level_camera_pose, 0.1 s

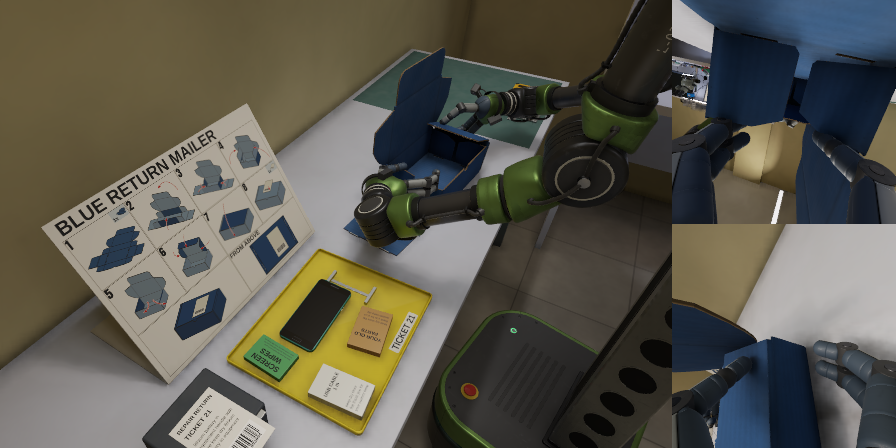R 296 599 1058, -87 49 -9, 39 78 48, 64, tips 0 -42 138, 12 38 139, -12 40 138. L 186 581 834, 68 13 72, -73 12 67, 68, tips 0 40 145, 12 -45 147, -12 -45 147. Base. Camera 667, 1 66 75, 100 -1 0
R574650515413549491539578548064t500500500i500500500m500500500 L546645459568513572427512567068t500500500i500500500m500500500 B500500500

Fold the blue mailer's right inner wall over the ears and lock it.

R567647505418557499546567559062t500502500i500500501m500499500 L547648458569513572427513567074t500506501
